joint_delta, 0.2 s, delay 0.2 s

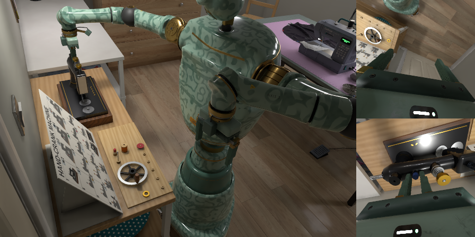R joints 35 85 -27 67 121 -109 27, 362 -679 258, 2 0 -100, 21 98 1, 22. L joints 138 63 -115 132 146 -106 98, 338 258 381, 0 0 -100, 0 100 0, 110. Torso joints 366. Base. Camera 802 599 940, -53 -57 -63, -77 64 7

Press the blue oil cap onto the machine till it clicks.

R514500504501506476512500
